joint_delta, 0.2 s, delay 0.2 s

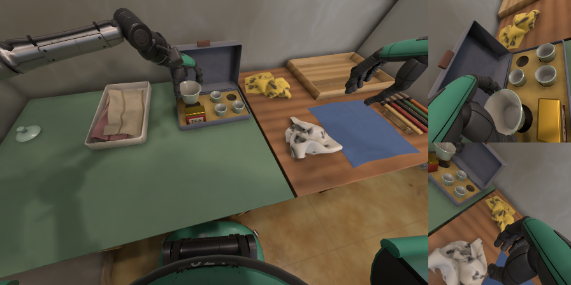R joints 112 103 -80 124 99 -69 0, 433 -373 208, 0 0 -100, 93 37 0, 30, tips 15 24 124, 21 69 126, 4 70 125, -13 70 121, -28 72 109. L joints 103 39 -91 92 83 -52 11, 609 49 104, 1 -1 -100, -71 70 -1, 77, tips 15 -3 124, 24 -95 125, 6 -95 125, -10 -42 56, -22 -42 51. Torso joints 159. Base. Head -4 44. Camera 181 -6 424, 53 -5 -85, -7 -100 2

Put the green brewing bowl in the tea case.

R500500500500500500500501i500500500m500500500l500500500 L496491499495493504506485t501487501i499509501m500506500r500499499l501501501 B500500500 E501500
